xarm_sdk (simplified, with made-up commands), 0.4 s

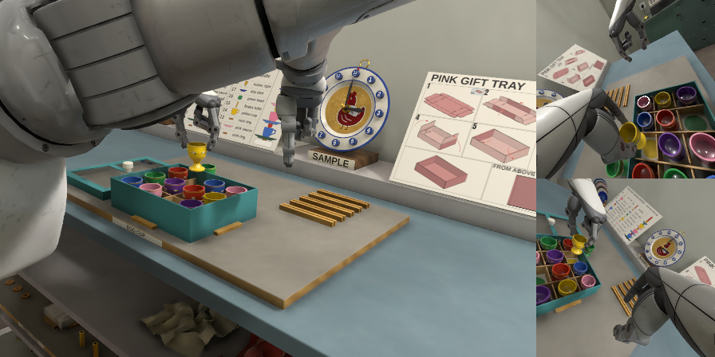R 492 -242 178, 0 0 -100, 97 23 0, 29, tips 13 19 134, 16 82 136, 7 47 80, -11 44 71. L 581 -12 147, 0 0 -100, -21 98 0, 21, tips 14 -25 134, 17 -77 135, 7 -49 68, -11 -47 60. Camera -190 -458 349, 90 33 -29, 36 -93 7
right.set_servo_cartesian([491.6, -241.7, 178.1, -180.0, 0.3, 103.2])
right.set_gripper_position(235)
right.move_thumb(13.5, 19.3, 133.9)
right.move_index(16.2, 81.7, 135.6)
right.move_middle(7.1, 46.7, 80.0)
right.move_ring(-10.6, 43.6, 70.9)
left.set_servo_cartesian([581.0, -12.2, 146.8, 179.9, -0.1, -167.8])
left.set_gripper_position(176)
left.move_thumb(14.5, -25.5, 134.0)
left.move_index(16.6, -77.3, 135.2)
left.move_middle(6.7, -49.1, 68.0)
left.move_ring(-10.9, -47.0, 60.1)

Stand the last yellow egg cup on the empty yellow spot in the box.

right.set_servo_cartesian([491.5, -244.7, 179.2, -179.9, 0.4, 103.1])
right.set_gripper_position(234)
right.move_thumb(13.0, 18.5, 133.9)
right.move_index(16.3, 81.3, 135.5)
right.move_middle(7.1, 46.7, 80.1)
right.move_ring(-10.6, 43.4, 70.4)
left.set_servo_cartesian([580.6, -11.8, 142.1, 179.6, -0.2, -167.3])
left.set_gripper_position(53)
left.move_thumb(14.4, -37.4, 131.2)
left.move_index(17.7, -65.5, 132.9)
left.move_middle(6.7, -49.2, 68.0)
left.move_ring(-11.6, -47.1, 60.0)
